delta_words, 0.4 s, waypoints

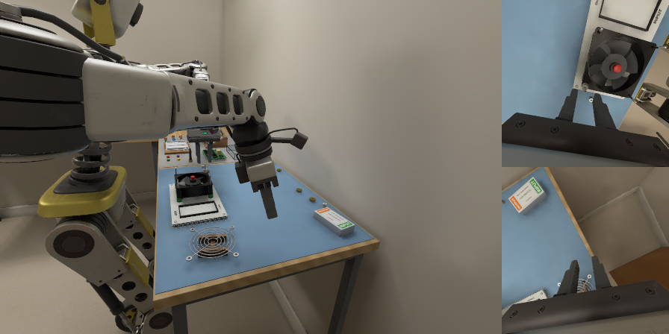R 51 247 411, 29 96 2, 9 0 -100, 25. L -161 284 799, -1 100 1, -93 0 -36, 29. Base. Camera 399, 2 36 93, 100 -5 0

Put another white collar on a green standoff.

R up 1 L left 37 down 20 away 32 tipaway 5 ccw 10 tipleft 3 B500500500
